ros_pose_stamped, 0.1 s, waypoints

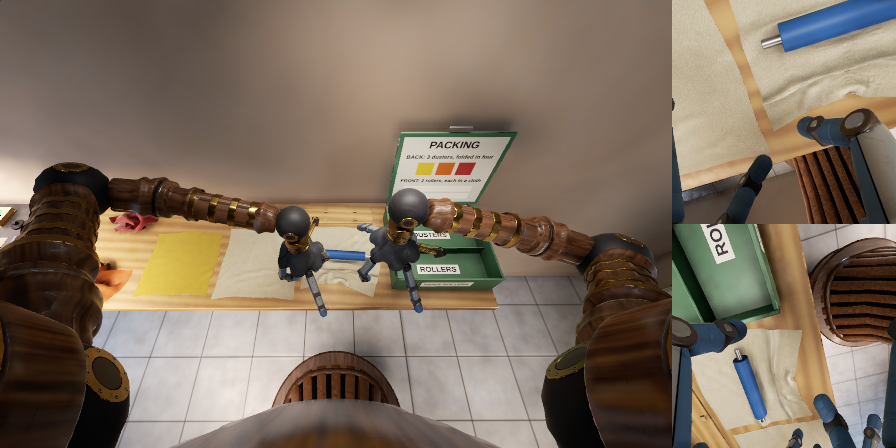R 425 -149 170, -1 0 -100, -48 88 0, 111, tips 0 -66 179, 143 0 160, 0 65 179, -146 0 157. L 441 98 93, 0 0 -100, 42 -91 0, 47, tips 0 33 179, 146 0 157, 0 -33 179, -146 0 157. Base. Head 0 56. Camera 108 0 873, 56 0 -83, 0 -100 0
right_pose: {position: {x: 0.4254, y: -0.1486, z: 0.1700}, orientation: {x: 0.249, y: -0.968, z: 0.000, w: 0.003}}
right_gripper: {position: 0.1112}
right_thumb: {thumb_x: 0.0000, thumb_y: -0.0658, thumb_z: 0.1788}
right_index: {index_x: 0.1431, index_y: -0.0001, index_z: 0.1602}
right_middle: {middle_x: 0.0000, middle_y: 0.0650, middle_z: 0.1789}
right_ring: {ring_x: -0.1459, ring_y: 0.0000, ring_z: 0.1571}
left_pose: {position: {x: 0.4411, y: 0.0975, z: 0.0934}, orientation: {x: 0.976, y: 0.216, z: -0.001, w: 0.002}}
left_gripper: {position: 0.0468}
left_thumb: {thumb_x: 0.0000, thumb_y: 0.0333, thumb_z: 0.1791}
left_index: {index_x: 0.1461, index_y: 0.0002, index_z: 0.1575}
left_middle: {middle_x: -0.0001, middle_y: -0.0331, middle_z: 0.1794}
left_ring: {ring_x: -0.1459, ring_y: 0.0003, ring_z: 0.1574}
base: {forward: 0.0000, left: 0.0000, turn_left: 0.000}
head: {pan: -0.001, tilt: 0.978}

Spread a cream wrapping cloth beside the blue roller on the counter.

right_pose: {position: {x: 0.4282, y: -0.1296, z: 0.1604}, orientation: {x: 0.209, y: -0.978, z: 0.000, w: 0.001}}
right_gripper: {position: 0.0935}
right_thumb: {thumb_x: 0.0000, thumb_y: -0.0560, thumb_z: 0.1788}
right_index: {index_x: 0.1460, index_y: -0.0001, index_z: 0.1574}
right_middle: {middle_x: 0.0000, middle_y: 0.0559, middle_z: 0.1789}
right_ring: {ring_x: -0.1454, ring_y: 0.0000, ring_z: 0.1572}
left_pose: {position: {x: 0.4419, y: 0.0957, z: 0.0910}, orientation: {x: 0.976, y: 0.216, z: 0.000, w: 0.002}}
left_gripper: {position: 0.0467}
left_thumb: {thumb_x: 0.0000, thumb_y: 0.0332, thumb_z: 0.1791}
left_index: {index_x: 0.1464, index_y: 0.0003, index_z: 0.1573}
left_ring: {ring_x: -0.1452, ring_y: 0.0004, ring_z: 0.1580}
base: {forward: 0.0000, left: 0.0002, turn_left: 0.000}
head: {pan: 0.006, tilt: 0.976}
